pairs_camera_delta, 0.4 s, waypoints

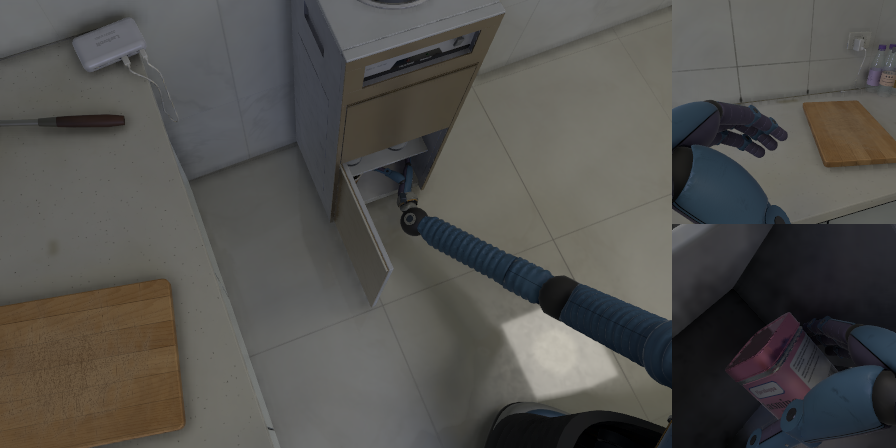R 128 -204 1910, -79 -56 25, 61 -74 29, 116, tips 17 -7 142, 26 154 119, 5 158 130, -17 155 119. L 55 319 730, -40 -34 85, 89 -35 28, 116, tips 15 27 139, 23 -111 142, 6 -111 142, -11 -112 137. Camera 1854, 4 -33 -94

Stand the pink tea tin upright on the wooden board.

R: position x=-3 y=-8 z=+3 rotation rx=-0.1 ry=+0.2 rz=+0.0 thumb thumb_x=+0 thumb_y=+0 thumb_z=+0 index index_x=+0 index_y=-1 index_z=+0 middle middle_x=+0 middle_y=+0 middle_z=+0 ring ring_x=+1 ring_y=+3 ring_z=-2 | L: position x=+0 y=+0 z=+0 rotation rx=+0.1 ry=+0.0 rz=+0.0
